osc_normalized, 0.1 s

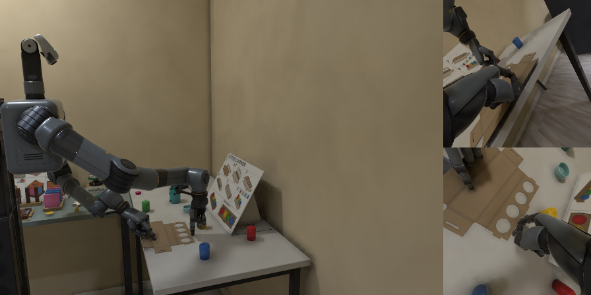R 596 -169 44, -4 -51 -86, 13 85 -52, 0, tips 35 77 95, 30 115 118, 6 41 65, -13 38 59. L 395 -48 -1, 23 -9 -97, -77 60 -23, 0, tips 35 -78 95, 29 -106 122, 6 -41 65, -13 -38 59. Base. Camera 230 -1393 622, 35 92 -18, 93 -36 -1

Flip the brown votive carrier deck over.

[-0.006, 0.002, 0.029, 0.000, 0.000, 0.000, 1.00, 0.000, 0.000, 0.000, -0.001, -0.008, 0.002, 0.000, 0.000, 0.000, 0.000, 0.000, 0.000, 0.000, 0.000, 0.000, 0.000, 0.000, 0.000, 1.00, 0.000, 0.007, 0.000, 0.000, 0.000, 0.000, 0.000, 0.000, 0.000, 0.000, 0.000, 0.000, 0.000, 0.000, 0.000]
